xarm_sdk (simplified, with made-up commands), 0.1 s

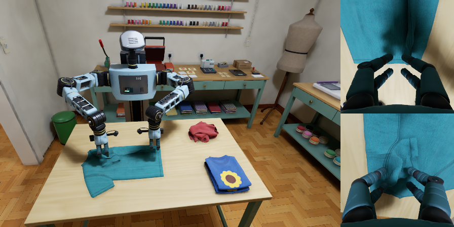R 542 -169 58, 0 0 -100, 98 18 0, 40, tips 19 -28 131, 19 28 131, -19 28 131, -19 -28 131. L 547 113 77, 0 0 -100, -100 1 0, 16, tips 18 16 131, 19 -16 131, -19 -17 131, -19 16 131. Base. Camera 1333 63 788, -84 14 -53, 14 99 4
right.set_servo_cartesian([541.7, -168.5, 58.0, 179.8, 0.0, 100.6])
right.set_gripper_position(302)
right.move_thumb(18.5, -28.1, 130.8)
right.move_index(18.6, 27.8, 131.2)
right.move_middle(-18.6, 27.9, 131.2)
right.move_ring(-18.6, -27.8, 131.0)
left.set_servo_cartesian([546.9, 112.9, 76.9, -179.9, 0.1, -90.7])
left.set_gripper_position(125)
left.move_thumb(18.3, 16.3, 131.2)
left.move_index(18.6, -16.3, 131.1)
left.move_middle(-18.6, -16.6, 131.1)
left.move_ring(-18.6, 15.9, 131.4)
base.move(0.0, 0.0, 0.0)

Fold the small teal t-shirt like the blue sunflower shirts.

right.set_servo_cartesian([538.8, -171.1, 46.2, 179.9, 0.0, 98.6])
right.set_gripper_position(306)
right.move_thumb(18.5, -28.2, 130.8)
right.move_index(18.6, 28.5, 131.1)
right.move_middle(-18.6, 28.0, 131.1)
right.move_ring(-18.6, -27.9, 131.0)
left.set_servo_cartesian([546.7, 112.8, 76.8, -179.9, 0.1, -90.7])
left.set_gripper_position(126)
left.move_thumb(18.3, 16.5, 131.2)
left.move_index(18.6, -16.5, 131.2)
left.move_middle(-18.6, -16.8, 131.1)
left.move_ring(-18.6, 16.3, 131.3)
base.move(-0.1, 0.1, 0.0)
